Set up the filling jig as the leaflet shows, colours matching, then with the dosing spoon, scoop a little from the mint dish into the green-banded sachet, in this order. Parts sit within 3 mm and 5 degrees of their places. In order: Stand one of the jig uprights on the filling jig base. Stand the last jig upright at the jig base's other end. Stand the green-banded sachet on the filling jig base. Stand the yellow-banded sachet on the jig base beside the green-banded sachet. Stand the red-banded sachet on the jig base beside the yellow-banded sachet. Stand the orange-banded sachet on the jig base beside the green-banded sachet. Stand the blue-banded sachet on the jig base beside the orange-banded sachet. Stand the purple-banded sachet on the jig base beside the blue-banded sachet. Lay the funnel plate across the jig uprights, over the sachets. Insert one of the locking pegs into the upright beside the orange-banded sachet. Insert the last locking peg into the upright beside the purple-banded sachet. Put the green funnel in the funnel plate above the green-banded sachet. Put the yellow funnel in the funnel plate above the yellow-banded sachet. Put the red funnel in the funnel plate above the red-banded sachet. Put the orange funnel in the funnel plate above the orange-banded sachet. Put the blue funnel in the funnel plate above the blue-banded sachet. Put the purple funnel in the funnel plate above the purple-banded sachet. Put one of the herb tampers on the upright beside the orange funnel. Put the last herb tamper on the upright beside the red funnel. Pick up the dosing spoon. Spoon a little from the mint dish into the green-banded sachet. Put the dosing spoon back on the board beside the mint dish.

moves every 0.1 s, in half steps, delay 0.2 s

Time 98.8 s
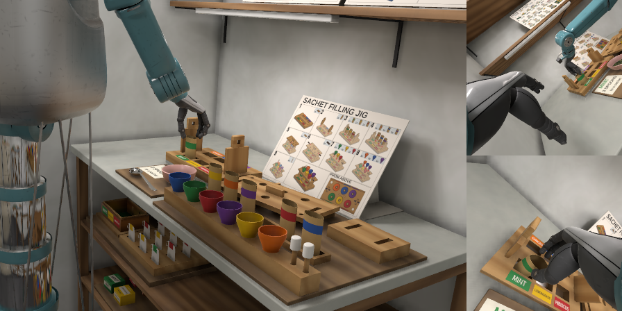C515 R472592657500600500587500550040t515519624i521574626m504574625e463542571 L381566671550586514418551476096t515512623i521394624m504394625e289540608

R533490396500496500500
R534502389e552492392
R534504389497496500500e552480392
R534504389e548470392
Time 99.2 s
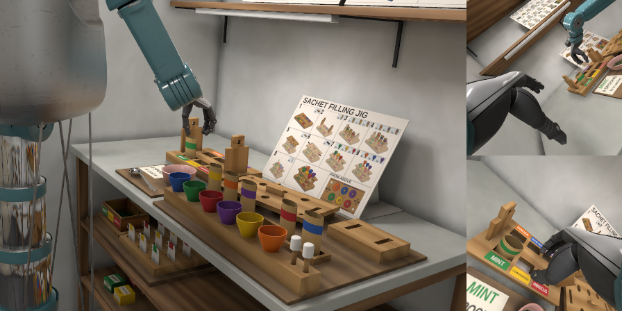C515 R479588636500600500586500552042t515518624i521575626m504575625e474542550 L381566671550586514418552477096t515512623i521394624m504394625e289540608

R534506389500498500500
R535506392500496500500
R533504391
R533504391500498500500
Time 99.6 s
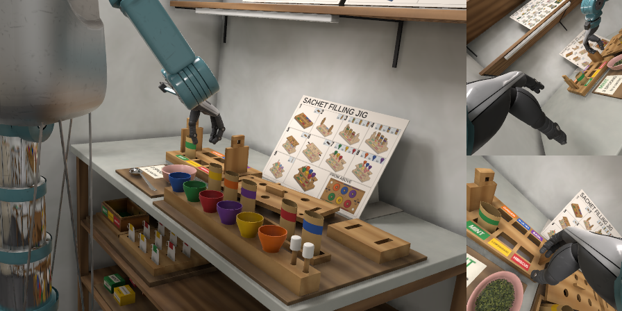C515 R486589612500600500584500554042t515518624i521575626m504575625e483534527 L381566671550586514418552477096t515512623i521394624m504394625e289540608

R534506394500496500500e533412416
R528508409e528418436
R520510431497498500500e514442456
R513512458e501472474
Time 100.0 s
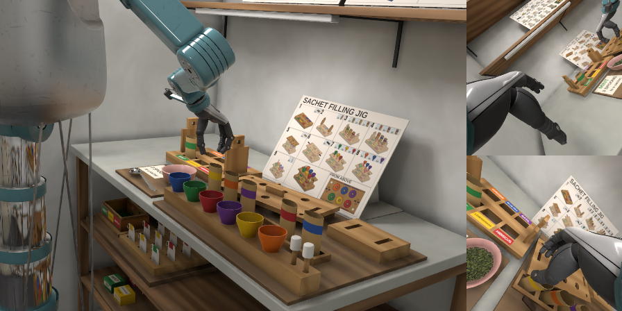C515 R493590590500600501583500556042t515518624i521575626m504575625e490517509 L381566671550586514418552477096t515512623i521394624m504394625e289540608

R508514479e499490487
R504512491
R500508497
hold
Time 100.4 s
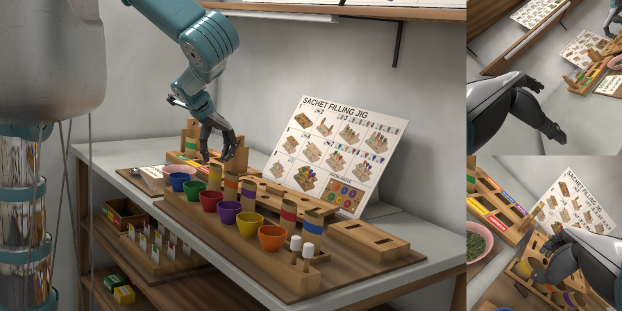C515 R495593584500600500583500556042t515518624i521575626m504575625e490513505 L381566671550586514418551476096t515512623i521394624m504394625e289540608

hold
hold
R502514501
R503528500
R501534498501498498500
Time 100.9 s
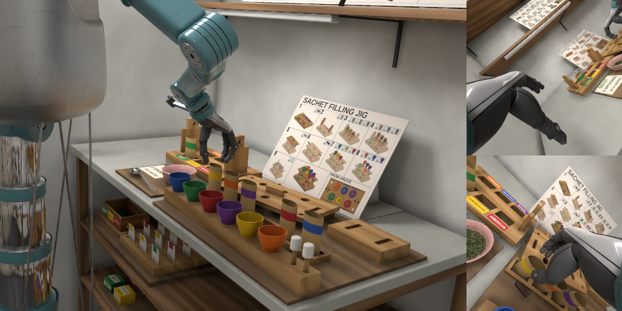C515 R495593584500600500583500556042t515518624i521575626m504575625e489514505 L381566671549586514418551477096t515512623i521394624m504394625e289540608

R498532499
R500520500
hold
R500500500
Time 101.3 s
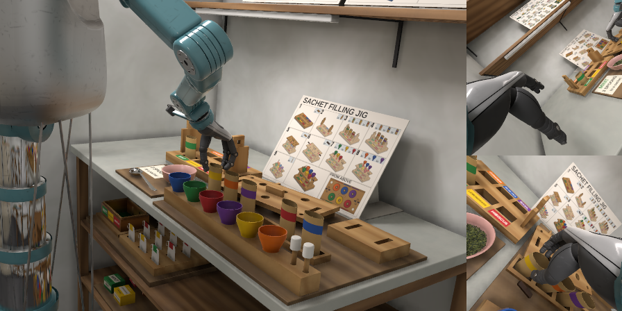C515 R495600584500600500582500557042t515518624i521575626m504575625e486518506 L381566671549586514418551477096t515512623i521394624m504394625e289540608

Rt500502500i500496500m500497500
Rt500508500i500491500m500492500
Rt500512500i500489500m500488500
Ri500494500m500495500
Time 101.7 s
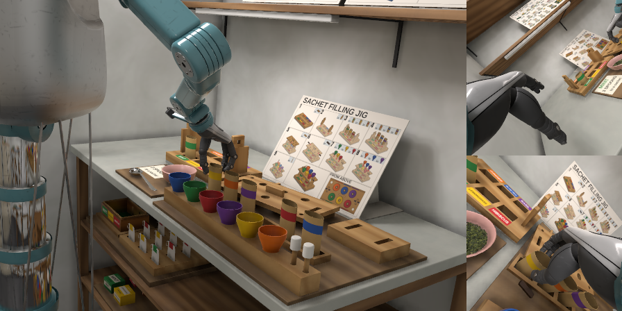C515 R495600584501600500582500557036t515521624i521571626m504572625e486518506 L381566671549586514418551477096t515512623i521394624m504394625e289540608

Rt500503500i500496500m500495500
Rt501504499i499494498m500498499
Rt502517494i499486495m500493497
Rt503530488i499479492m500490496
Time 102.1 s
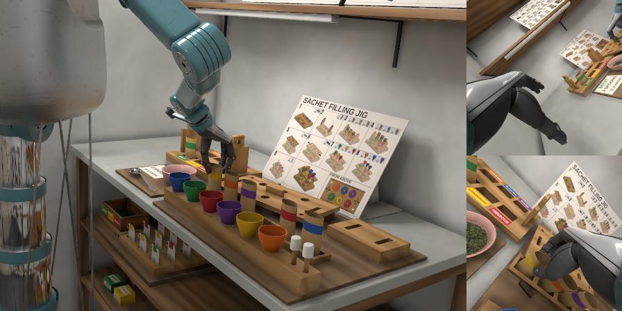C515 R495600584501600500582500557023t515527624i521565626m504565625e486518506 L381566671549586514418551477096t515512623i521394624m504394625e289540608

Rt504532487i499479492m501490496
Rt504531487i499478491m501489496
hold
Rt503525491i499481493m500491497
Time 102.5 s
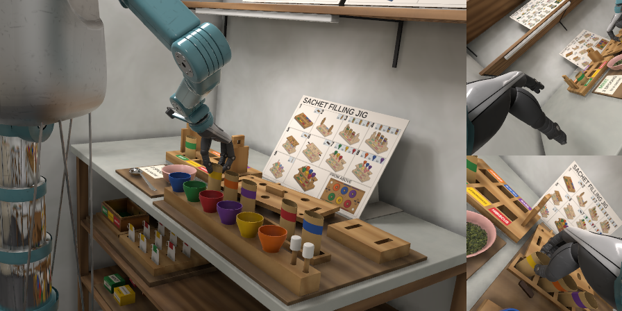C515 R495600584501600500582500557014t515533623i521561625m505562624e486518506 L381566671549586514418551477096t515512623i521394624m504394625e289540608

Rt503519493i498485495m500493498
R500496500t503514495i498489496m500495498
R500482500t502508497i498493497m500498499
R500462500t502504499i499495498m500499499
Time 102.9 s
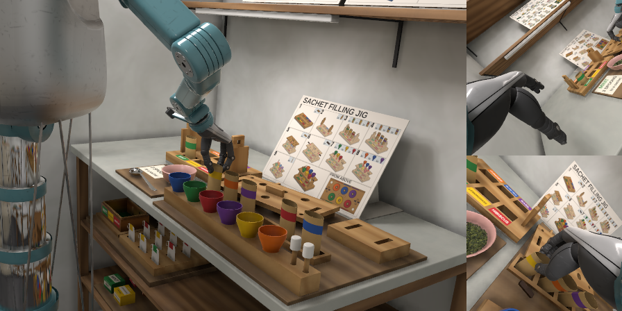C515 R495600584501600500582500557012t515533623i522560625m505561624e486518505 L381566671549586514418551477096t515512623i521394624m504394625e289540608

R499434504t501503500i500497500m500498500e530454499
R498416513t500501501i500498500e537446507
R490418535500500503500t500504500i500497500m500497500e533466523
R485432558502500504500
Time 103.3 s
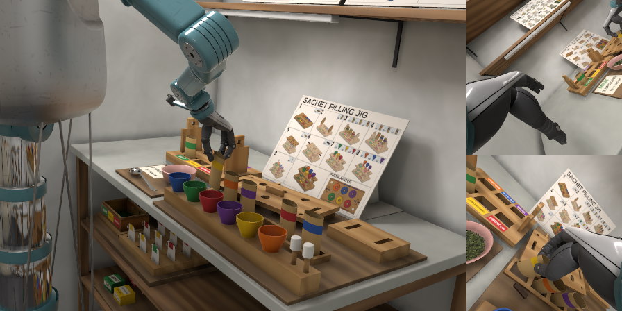C515 R495587585501600500582499557013t515532624i521559625m505562625e492510506 L381566671549586514418551477096t515512623i521394624m504394625e289540608

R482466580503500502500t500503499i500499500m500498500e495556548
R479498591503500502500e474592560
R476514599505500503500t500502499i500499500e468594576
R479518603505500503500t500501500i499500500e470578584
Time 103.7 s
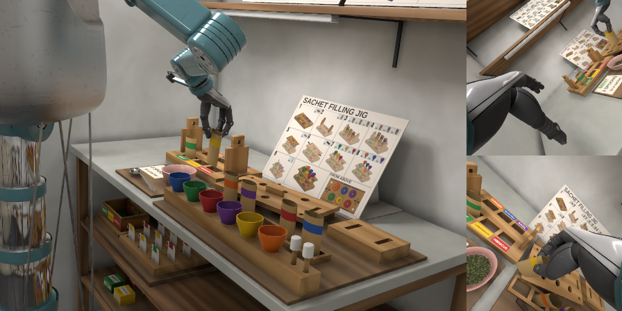C515 R491579601498600502582500557015t515531624i521559625m504562626e492519516 L381566671549586514418551476096t515512623i521394624m504394625e289540608

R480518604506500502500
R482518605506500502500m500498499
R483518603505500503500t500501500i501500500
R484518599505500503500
